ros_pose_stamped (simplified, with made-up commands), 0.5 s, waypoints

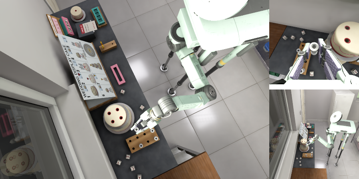R 600 449 258, 65 29 -70, 40 -92 0, 21. Base. Camera 610 451 1287, -5 -21 -98, -97 25 0
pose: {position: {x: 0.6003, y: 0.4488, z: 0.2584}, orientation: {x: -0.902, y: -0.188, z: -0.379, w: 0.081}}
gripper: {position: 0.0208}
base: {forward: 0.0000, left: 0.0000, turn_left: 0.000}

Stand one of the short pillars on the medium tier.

pose: {position: {x: 0.6768, y: 0.3754, z: 0.3501}, orientation: {x: -0.901, y: -0.190, z: -0.383, w: 0.080}}
gripper: {position: 0.0121}
base: {forward: 0.0001, left: -0.0001, turn_left: 0.000}
